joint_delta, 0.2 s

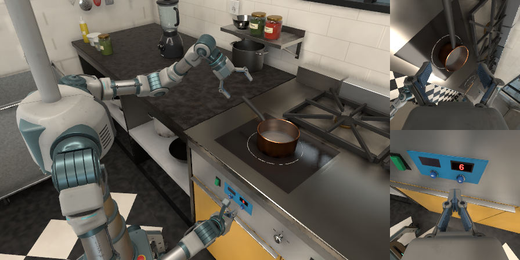R joints -4 30 -15 102 -129 27 -28, 500 -214 746, 77 45 -46, 51 -86 1, 0. L joints 76 12 -40 87 -135 98 -58, 642 39 1153, 57 -27 -78, 76 -20 62, 96. Torso joints 363. Base. Camera 147 -785 1654, 27 76 -59, 93 -37 -4

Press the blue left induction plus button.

R505494501496495503503500
